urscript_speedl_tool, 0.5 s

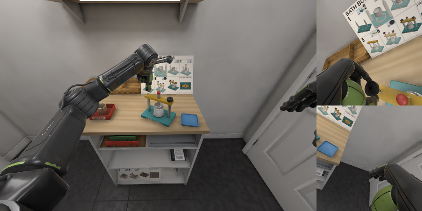R 333 192 192, 0 100 0, 30 0 95, 96, tips 15 -12 123, 21 106 124, 4 106 125, -13 107 122, -28 104 102. L -57 308 577, 0 100 0, 27 0 -96, 16, tips 15 -25 124, 15 -67 125, 6 -45 63, -10 -42 56, -22 -42 51. Camera 495, 0 60 80, 100 0 0

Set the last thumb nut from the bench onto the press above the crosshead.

speedl(in_tool([0.002, 0.000, 0.000, 0.00, 0.00, 0.00]), a=5) # right
rq_move(0) # right
set_thumb([0.000, 0.000, 0.000]) # right
set_index([0.000, 0.000, 0.000]) # right
set_middle([0.000, 0.000, 0.000]) # right
set_ring([0.000, 0.000, 0.000]) # right
set_little([0.000, 0.000, 0.000]) # right
speedl(in_tool([-0.001, -0.002, 0.014, 0.03, -0.02, 0.00]), a=5) # left
rq_move(253) # left
set_thumb([0.000, 0.000, 0.000]) # left
set_index([0.000, 0.000, 0.000]) # left
set_middle([0.000, 0.000, 0.000]) # left
set_ring([0.000, 0.000, 0.000]) # left
set_little([0.000, 0.000, 0.000]) # left
